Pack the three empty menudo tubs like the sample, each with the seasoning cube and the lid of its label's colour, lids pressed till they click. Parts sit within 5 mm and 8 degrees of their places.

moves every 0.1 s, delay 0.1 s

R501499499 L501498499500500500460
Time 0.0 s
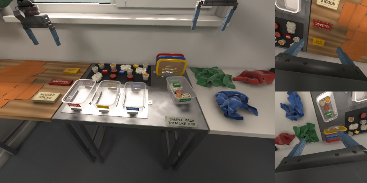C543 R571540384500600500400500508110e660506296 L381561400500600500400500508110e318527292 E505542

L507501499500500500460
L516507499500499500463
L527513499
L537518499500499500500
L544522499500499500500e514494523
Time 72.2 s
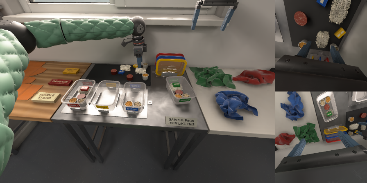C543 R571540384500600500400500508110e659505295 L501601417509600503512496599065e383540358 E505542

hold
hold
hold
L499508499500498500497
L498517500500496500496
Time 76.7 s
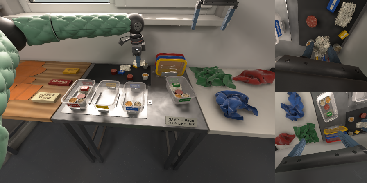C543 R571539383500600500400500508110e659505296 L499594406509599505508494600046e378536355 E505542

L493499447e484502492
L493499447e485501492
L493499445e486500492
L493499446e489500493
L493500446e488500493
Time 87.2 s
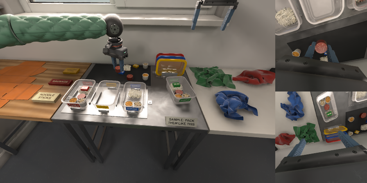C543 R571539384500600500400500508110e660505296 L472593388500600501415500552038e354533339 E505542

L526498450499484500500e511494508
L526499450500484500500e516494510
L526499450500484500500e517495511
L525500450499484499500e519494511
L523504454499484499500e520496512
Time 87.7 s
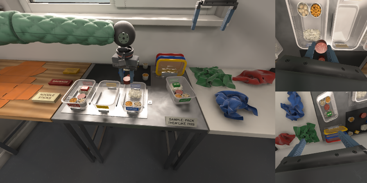C543 R571540384500600500400500508110e660505296 L485593362500600501403499525038e360528343 E505542

L520508459500486499500e520498512
L513515473500491500500
L506518488
L501513497
L499504499
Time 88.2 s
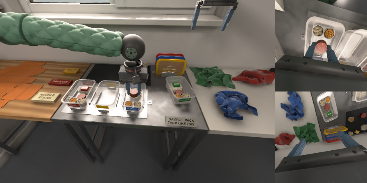C543 R571540384500600500400500508110e659506296 L492600348500600500400500508038e368527348 E505542

hold
hold
L499508499
L498517500
L498522500
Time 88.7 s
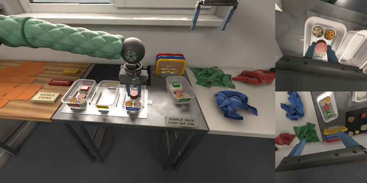C543 R571540384500600500400500508110e659505296 L492603348500600500400500509038e368529348 E505542

L499521499
L499517498e502512504
L499510499e500505502
L499504499
L499501499500500500508
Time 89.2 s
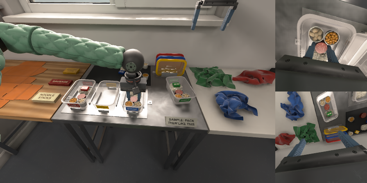C543 R571540384500600500400500508110e660505296 L492612348500600500400500509038e369534349 E505542

hold
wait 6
L499499499
hold
hold
L499488499
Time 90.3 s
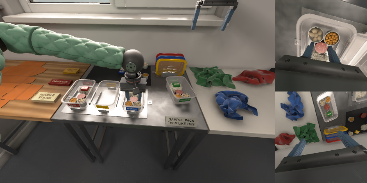C543 R571540384500600500400500508110e659505296 L492613348500600500400500509046e369534349 E505542

L499476499
L499463500
L498456503
L493464517500502500500e491487492
L488477533499504500503e490496493
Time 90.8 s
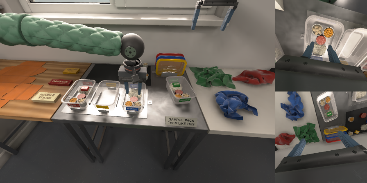C543 R571540384500600500400500508110e659505296 L492597349500600500400500509046e367528347 E505542

L484490544499505500500e489506495
L482497549500505500500e491511497
L482500549501505500500e494511499
L483500549501506500500e495510500
L483500548501506500500e499510502
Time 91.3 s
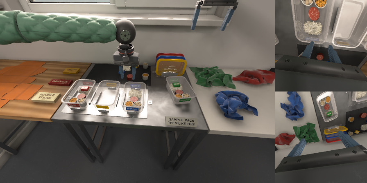C543 R571540384500600500400500508110e660506296 L484594373500600499402500518049e362529343 E505542

L483501548500506500500e501510503
L483500548500505500500e504509505
L483500549501505500500e506508506
L483499548501506500500e508507507
L484502546501506500500e509509508
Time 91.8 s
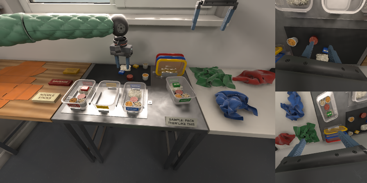C543 R571540384500600500400500508110e660505296 L475594399500600499404501528049e361532344 E505542

L487512539501504500500
L491522528501503500500
L495525515
L498521504501501500500
L499511499
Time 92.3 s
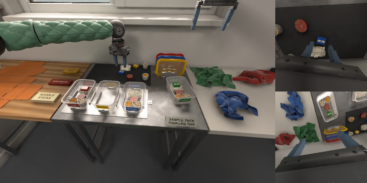C543 R571540384500600500400500508110e660505295 L470603415500600499406501534049e363538346 E505542

L500503498
L500499499
hold
L500501499500500500497
L500508498500499500500
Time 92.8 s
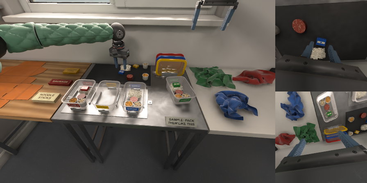C543 R571540384500600500400500508110e660505296 L470606415500600500406500535049e363539347 E505542

L500515497e506507505
L499519498500499500497
L499516499
L499510499
hold
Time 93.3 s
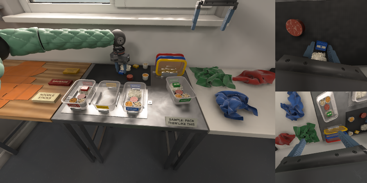C543 R571540384500600500400500508110e660505296 L470614414500600500406500533043e363542347 E505542

hold
L500498499500500500497
hold
L500498499500500500497
hold
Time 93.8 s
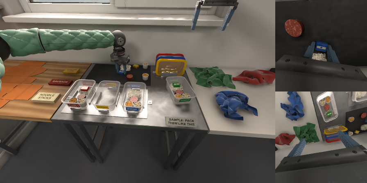C543 R571540384500600500400500508110e660505296 L470614414500600500406500533037e364543347 E505542

L500499499500500500497
hold
L499499499500500500497
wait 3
L500492499
L500484499
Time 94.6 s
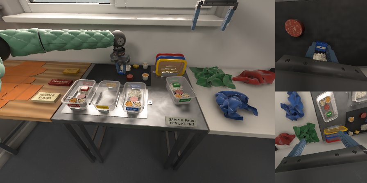C543 R571540384500600500400500508110e660505296 L470614414500600499406500533036e364543347 E505542

L500474499
L500468497e503488500
L502460491501499500500e503483499
L507461482500498500500e503484499
L513474468500496500500e502489499
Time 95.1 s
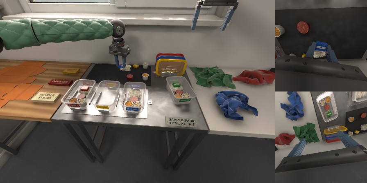C543 R571540383500600500400500508110e660505295 L471599412500600500405500532036e363536346 E505542

L518488457500494500500
L520496453500494500500
L520499453500494500500
L520499451499493500500e505497503
L520499451499493500500e508495504
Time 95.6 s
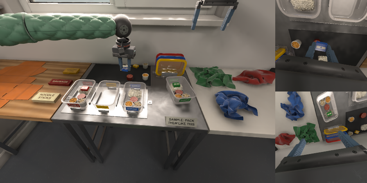C543 R571540384500600500400500508110e660505296 L480594390500600501403500522036e362532345 E505542

L521498450500494500500e509495505
L520499452500494500500e512497507
L518502455499494499500e512498507
L516506459499494499500
L511512472
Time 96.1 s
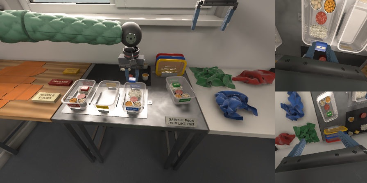C543 R571540384500600500400500508110e659506296 L491595365500600500401500511036e366528347 E505542

L505515486
L501511495
hold
L499498499500499500500
hold
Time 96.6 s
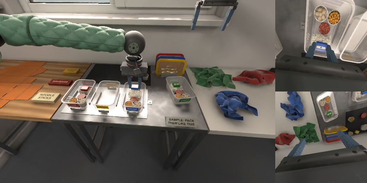C543 R571540384500600500400500508110e659505296 L493600360500600500400500509036e369530348 E505542

hold
L499508500
L499516500
L499517500
L499512499
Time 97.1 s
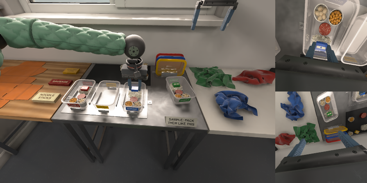C543 R571540384500600500400500508110e659506296 L493605360500600500400500508036e369532349 E505542

L499506499
L499501499500501500509
hold
hold
hold
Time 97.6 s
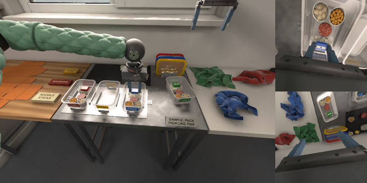C543 R571540384500600500400500508110e660506296 L493607360500600500400500509045e369534350 E505542

hold
hold
L499487499e500494499
L499475500e499487497
L497466505501503500500
L495467511501508500521
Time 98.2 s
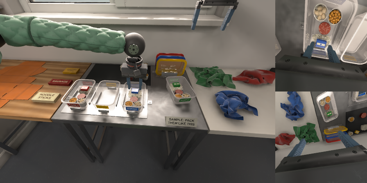C543 R571539384500600500400500508110e659505296 L493601360500600500400500509045e369530349 E505542

L493477519502513500500
L491490526502517500500
L490498529502519500500
L490500529503519500500e497507500
L490500528503518501500
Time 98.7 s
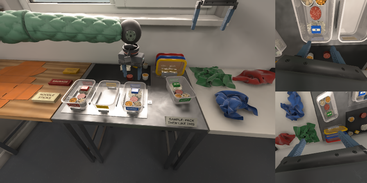C543 R571540384500600500400500508110e659505296 L489593373500600503407499536066e366529347 E505542

L491499529503518501500
L491499528503519501500
L491499528503519500500
L490499529503519500500e499507501
L490500529503519500500e501507502
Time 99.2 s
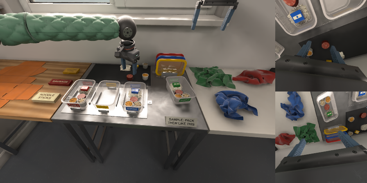C543 R571540384500600500400500508110e659505296 L485594388501600507425496566066e364531346 E505542

L491499528503518501500e502507503
L491500528502518501500e501509503
L491499529502519500500e502508503
L490499529503519500500
L491499528503519500500
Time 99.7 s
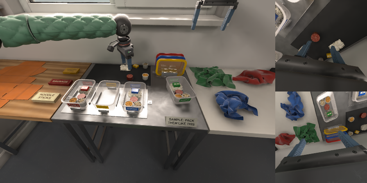C543 R571540384500600500400500508110e660505296 L480594404504599510451493587066e363534346 E505542

L491499528503519501500
L491500529503519501500
L492501528503518500500e506506505
L493508527503517500500
L493515526503516500500
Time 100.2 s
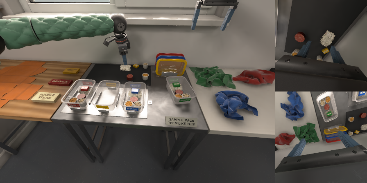C543 R571540384500600500400500508110e660505296 L476595420507599513483488598066e364537346 E505542

L496521519502511500500
L499520509
L501511502
L500503499
hold
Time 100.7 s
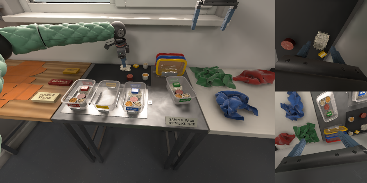C543 R571540383500600500400500508110e660505295 L475604426509599514496486599066e365542348 E505542

hold
L499504499500503500497
L499509500500506500496
L499513500500505500500
L500513501500502500497
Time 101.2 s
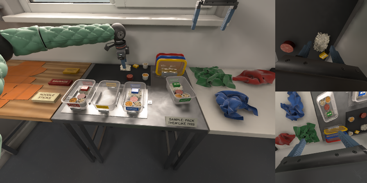C543 R571539384500600500400500508110e660505296 L475607427509599514501486599062e365544348 E505542

L501513501e507507505
L501511500500500500497
hold
L500502499500500500497
hold
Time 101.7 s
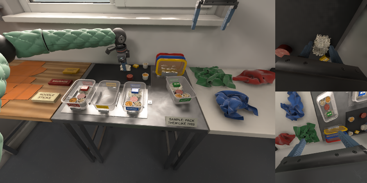C543 R571539384500600500400500508110e660505295 L475612427509599514502486599053e366546349 E505542

L499499499500500500497
hold
hold
L500499499500500500497
hold
hold
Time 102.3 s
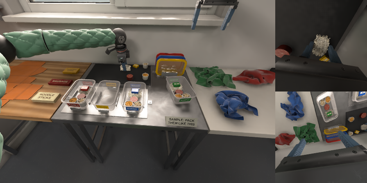C543 R571539384500600500400500508110e660505295 L475612427509599514502486599049e366546349 E505542

hold
L499499499500500500497
L499498499500500500496
L499498499500500500508
hold
L500499499500500500497
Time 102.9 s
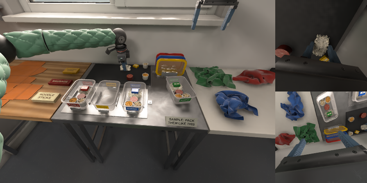C543 R571539384500600500400500508110e660505295 L475612427509599514502486599046e366546349 E505542

hold
L500499499500500500508
hold
hold
hold
hold
L499498499
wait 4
L499491498
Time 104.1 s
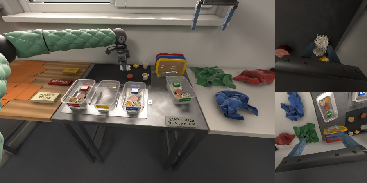C543 R571539384500600500400500508110e660505295 L476612427509599513502486599045e366546349 E505542

L498482497
L497471495
L496464492e499488498
L493460482e494484494
L491463470500501500500e487485489
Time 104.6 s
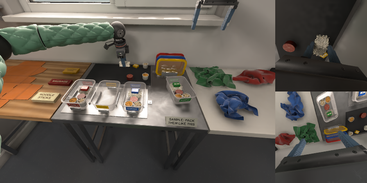C543 R571539383500600500400500508110e660505295 L475602425509599514502486599045e364542347 E505542

L489477457e480493485
L487490448e477500483
L487498445499501500500e474504481
L487500444499502500500e476504481
L487499444e476503480
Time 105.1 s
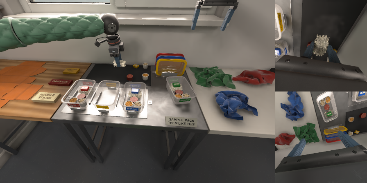C543 R571540384500600500400500508110e660505296 L469592404509599514503486599045e352537338 E505542

L487499444499502500500e478502480
L488499444e478504480
L488500445e479505480
L488504448500501500500e482505481
L490509453500502500500
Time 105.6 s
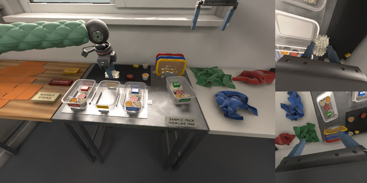C543 R571539384500600500400500508110e660506296 L462592375509599514506486599045e338537326 E505542

L494515470
L497519486
L500513496499500500500
hold
L500499499
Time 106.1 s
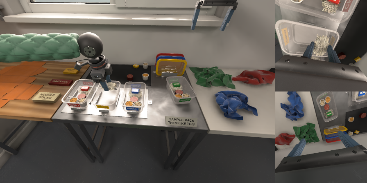C543 R571540384500600500400500508110e660506296 L460600362510599513507486599045e333541320 E505542

hold
hold
hold
L501499499
L502499499
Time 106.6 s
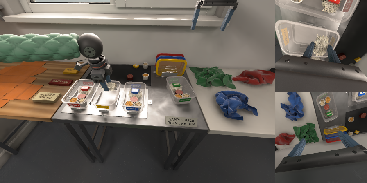C543 R571540384500600500400500508110e660506296 L459600362510599513507486599045e333541320 E505542

hold
hold
hold
L500508499
L499517499
L499522499
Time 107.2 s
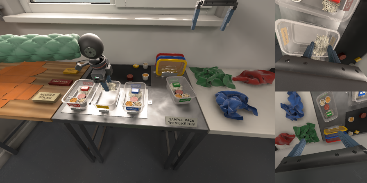C543 R571540384500600500400500508110e660506296 L460601362510599513507486599045e333542321 E505542

L500520499e502508504
L500516499e503505504
L500510499
L500505499
L500501499500500500513
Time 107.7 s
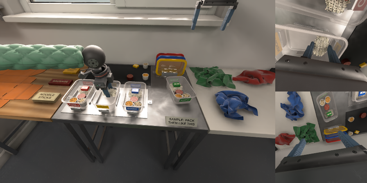C543 R571539384500600500400500508110e660505296 L460611362510599513507486599045e333545321 E505542

hold
hold
hold
L500498499501500500500
L501495500505500501500
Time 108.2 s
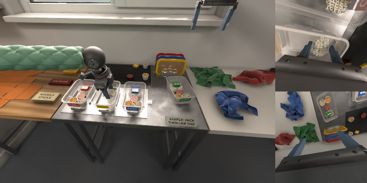C543 R571539384500600500400500508110e660505296 L460612362510599513507487599058e333546321 E505542

L501493501510499502500
L501491502514499503500
L501491502515499503500
L501492502514500503500
L500494501511500503500
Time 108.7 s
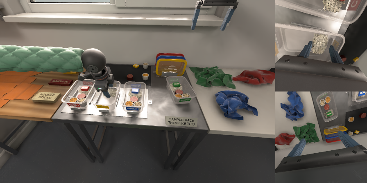C543 R571539384500600500400500508110e660505296 L460609363506595530507469595058e334544322 E505542

L500496500507500502500
hold
hold
hold
L499487494
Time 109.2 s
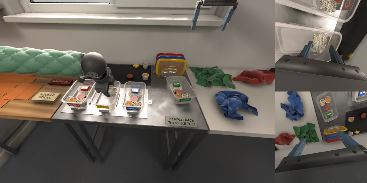C543 R571539384500600500400500508110e660505296 L460607363503591541508459591058e334544322 E505542

L499475489e499488497
L500462483e498480495
L503456483499500500500
L517466500495500500500
L532483520492500501497
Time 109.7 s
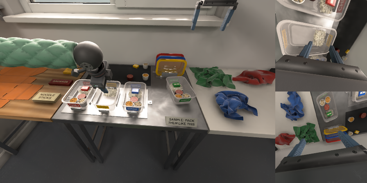C542 R571540384500600500400500508110e660506296 L460594358504591540508459591058e334537320 E505542

L541498533490500501500
L542503536490500501500e546495542
L540503534491500501497
L541501533491500500500
L540502533491500500500
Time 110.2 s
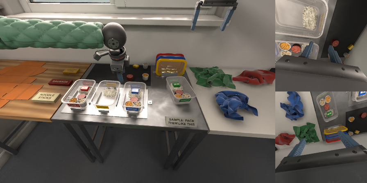C543 R571540384500600500400500508110e659506296 L479592373501597524509476597052e354532339 E505542

L540503535491500500500
L540504535491500501500e550505530
L539505534491500501500e549506527
L535511531492500500500e547511524
L529518525494500500500
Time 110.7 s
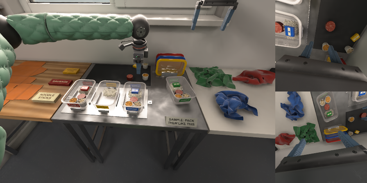C543 R571540384500600500400500508110e659505296 L501594391500600506509494599052e379533355 E505542

L517522515497500500500
L506522505
L499512500
hold
L499499499
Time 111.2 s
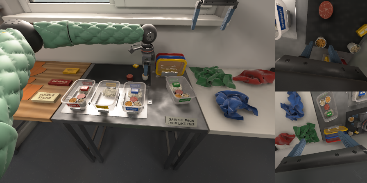C543 R571539383500600500400500508110e659505295 L509604399500600500509500600052e389539360 E505542

hold
hold
hold
L498498499
L497498499
